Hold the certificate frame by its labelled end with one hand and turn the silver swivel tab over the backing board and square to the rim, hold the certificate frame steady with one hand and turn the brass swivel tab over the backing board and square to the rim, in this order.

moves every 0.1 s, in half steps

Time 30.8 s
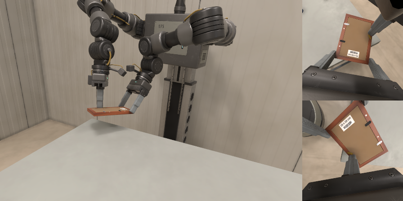C520 R454568407501597477516477404000e430466470 L479569410458578454448520583099e544488399

R507498493500464510500
R509498494500462508500
R509500496500462508500
R509498496500464508500
R510498498500464508500
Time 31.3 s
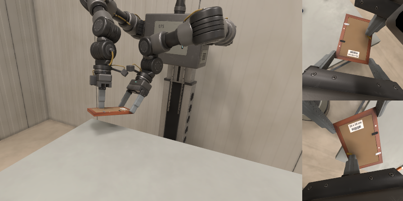C520 R456567406501597477546479414000e434464469 L479569410458578454448520583099e544488399

R510498498500466508500
R508498499500470508500
R506500499499478506500
R504500501500486502500
R502500502500492500500
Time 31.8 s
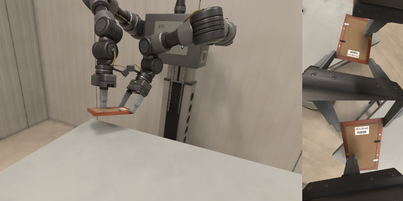C520 R458567405501597477563481425000e436462468 L479569410458578454448520583099e544488399

hold
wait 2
R498498500
R498496500
R498490500
R499478504
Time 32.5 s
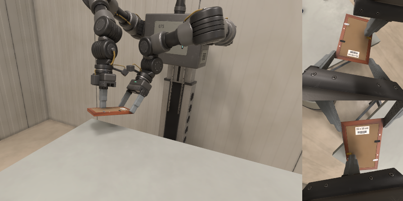C520 R458567406501597477564481426000e436462468 L479569410458578454448520583099e544488399

R500464508
R499448514 L502500491500496502500
R498436521 L506500480505490503500
R495434536 L511498463509480502500
R493440550 L515498448511472504500
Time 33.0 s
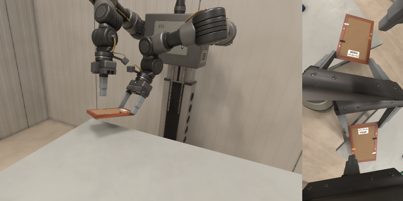C520 R457554410501597476564481426000e434452473 L480569406460579454442517580099e546488398

R491452569 L519498437513466504500
R487458580 L520500433513466506500
R485464584 L520498433513464506500e530494484
R486468578 L518498435513464506500
R489476563 L518500435513466504500
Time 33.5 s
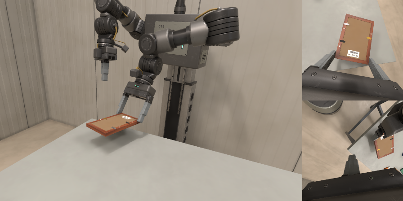C520 R454544428501597476564481426000e425441487 L485569390471583453421506561099e553487394

R494484542 L517504440513468504500
R497494519 L515520450511474504500
L510538466507482505500
R500500500 L507554482502490502500
L503558493
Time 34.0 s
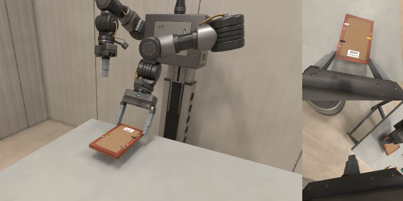C520 R453542433501597476564481426000e422438491 L488576379478587455410500545099e557493393

L500548500e496526503
L500534502
L500518500
L500510502
L500504502
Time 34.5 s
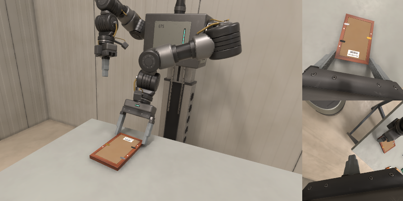C520 R453542433501597476564481426000e422438490 L488583379477586454410500544099e556497394

hold
hold
hold
L500502500502500500511
hold
hold
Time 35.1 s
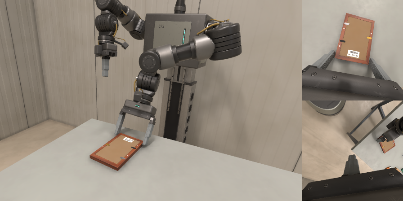C520 R453542433501597476564481426000e422438490 L488584379478586455410500544110e557498394

L500500500
hold
hold
L500496500
L500490500
L500478500500502498500
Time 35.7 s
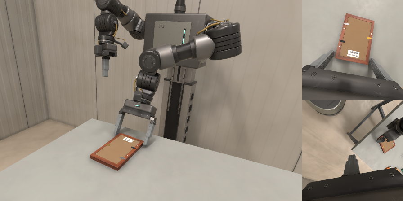C520 R453542433501597476564481426000e422438490 L488583379478587455410500544110e557497393

L500464502499506496500
L500452500497512493500
L500446500494520489500
L502448500493526487500
L500452500493528487500
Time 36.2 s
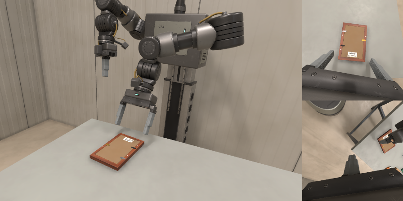C520 R453542433501597476564481426000e422438490 L488573380478587455417507555110e557489393

L500462500494524489500
L500476500497514493500e496474501
L500488500499506494500
L500496500500502498500
hold
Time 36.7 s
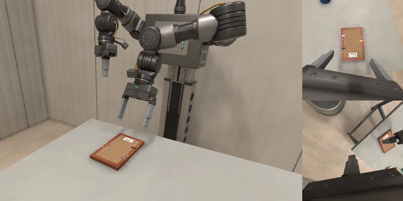C520 R453542433501597477564481426000e422438491 L488567380478587455424514564110e557484393

hold
hold
hold
hold
hold
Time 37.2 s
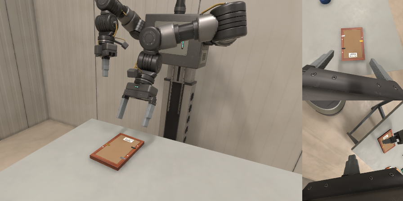C520 R453542433501597476564481426000e422438491 L488567379478587455424514564110e557484393

hold
hold
hold
hold
hold
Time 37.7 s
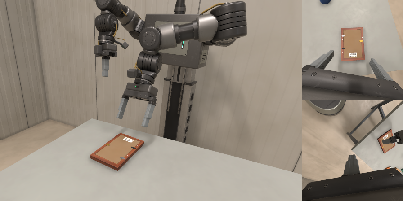C520 R453542433501597476564481426000e422438491 L488567379478587455424514564110e557484393

done
